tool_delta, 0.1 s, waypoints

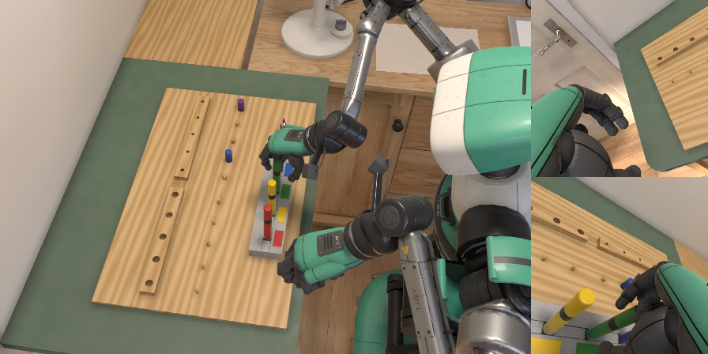R 29 996 765, -8 100 5, -88 -10 47, 25, tips 15 19 124, 15 74 125, 6 44 72, -10 41 66, -21 39 59. L 77 841 442, 0 100 1, 100 0 -1, 42, tips 15 -18 124, 23 -75 125, 6 -75 125, -10 -40 66, -21 -39 59. Base. Camera 1121, 0 80 60, 100 0 0

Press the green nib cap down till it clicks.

R500502480502500500487t500506500i500494500m500500498r500500498l501500498 L501498501500500500500t500501500i500500500m500500500r500500500l500500500 B500500500
